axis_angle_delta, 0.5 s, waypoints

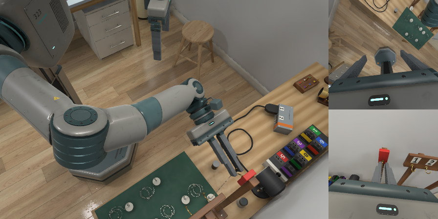R 804 -370 1197, 64 -64 -42, -71 -71 0, 12. L 522 -24 1320, 0 0 -100, 0 -100 0, 128. Camera 642 -597 1849, -10 51 -86, 98 19 -1

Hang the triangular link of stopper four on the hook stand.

right position: 0.0 0.0 0.0; gripper: 3.0
left rotation: -0.74 -0.63 0.23 0.1
